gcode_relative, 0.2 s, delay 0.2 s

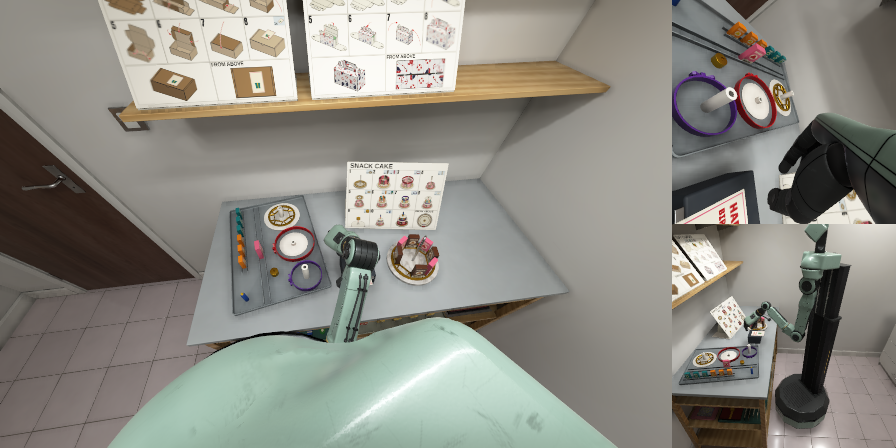R 379 -366 949, 4 -44 -89, 100 6 1, 13, tips 20 34 148, 21 78 150, 8 53 90, -14 49 80. Base. Head -43 52. Camera 85 -51 1641, 45 -42 -79, -68 -73 0

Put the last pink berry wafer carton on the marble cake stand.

G91 G1 X34.8 Y28.0 Z-2.1 A0.0 B0.1 C7.7 S13.4
